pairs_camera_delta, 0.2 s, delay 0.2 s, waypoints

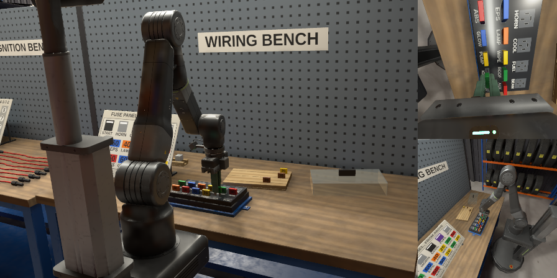R 27 170 1505, 6 96 27, 48 -27 84, 8. Base. Camera 659, -6 -96 -27

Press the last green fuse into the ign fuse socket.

position x=-2 y=+2 z=+2 grip=-8 | base forward=+0 left=+0 turn_left=+0.1
